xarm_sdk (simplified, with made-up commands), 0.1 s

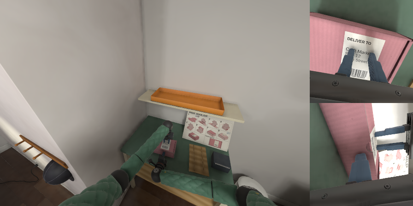R 744 -29 52, 95 -23 -21, 20 -4 98, 0. L 843 -52 87, 4 -1 -100, -23 -97 0, 30. Base. Camera 156 4 909, 86 7 -51, 7 -100 0
right.set_servo_cartesian([743.8, -29.0, 52.4, 102.1, 0.2, 76.7])
right.set_gripper_position(0)
left.set_servo_cartesian([843.0, -52.3, 87.4, -179.9, -2.1, -13.3])
left.set_gripper_position(232)
base.move(0.0, 0.0, 0.0)

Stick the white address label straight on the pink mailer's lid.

right.set_servo_cartesian([745.1, -28.8, 53.2, 102.1, 0.2, 76.8])
right.set_gripper_position(1)
left.set_servo_cartesian([815.2, -46.1, 83.0, -180.0, -1.9, -13.3])
base.move(-0.1, 0.1, 0.0)
